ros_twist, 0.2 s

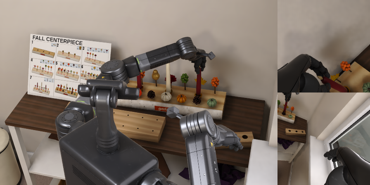R 188 -263 459, 0 0 -100, 100 0 0, 96, tips 15 -12 123, 21 106 124, 4 106 125, -13 107 122, -28 104 102. L 717 238 220, 8 3 -100, -94 -33 -8, 9, tips 15 -33 124, 25 -57 126, 7 -58 125, -10 -43 56, -22 -42 51. Base. Camera -560 -802 1446, 51 58 -63, 72 -69 -6

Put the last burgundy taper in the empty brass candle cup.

right_twist: {linear: {x: 0.000, y: 0.000, z: 0.000}, angular: {x: 0.00, y: 0.00, z: 0.00}}
right_gripper: {position: 0.096}
right_thumb: {thumb_x: 0.000, thumb_y: 0.000, thumb_z: 0.000}
right_index: {index_x: 0.000, index_y: 0.000, index_z: 0.000}
right_middle: {middle_x: 0.000, middle_y: 0.000, middle_z: 0.000}
right_ring: {ring_x: 0.000, ring_y: 0.000, ring_z: 0.000}
right_little: {little_x: 0.000, little_y: 0.000, little_z: 0.000}
left_twist: {linear: {x: -0.001, y: 0.001, z: -0.022}, angular: {x: 0.00, y: 0.00, z: 0.00}}
left_gripper: {position: 0.000}
left_thumb: {thumb_x: 0.000, thumb_y: 0.000, thumb_z: 0.000}
left_index: {index_x: 0.000, index_y: 0.000, index_z: 0.000}
left_middle: {middle_x: 0.000, middle_y: 0.000, middle_z: 0.000}
left_ring: {ring_x: 0.000, ring_y: 0.000, ring_z: 0.000}
left_little: {little_x: 0.000, little_y: 0.000, little_z: 0.000}
cmd_vel: {linear: {x: 0.000, y: 0.000}, angular: {z: 0.00}}
